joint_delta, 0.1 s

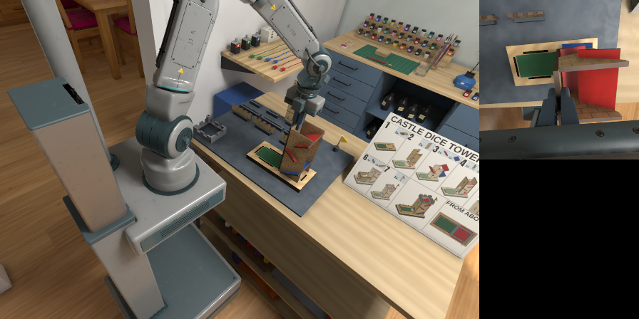R joints -19 22 -44 117 21 49 -43, 466 -131 226, 0 0 -100, 10 -99 0, 5. Torso joints 560. Base. Camera -187 -489 754, 52 48 -71, 73 -67 9

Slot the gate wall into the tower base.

R504506504502504495496495 B500500500
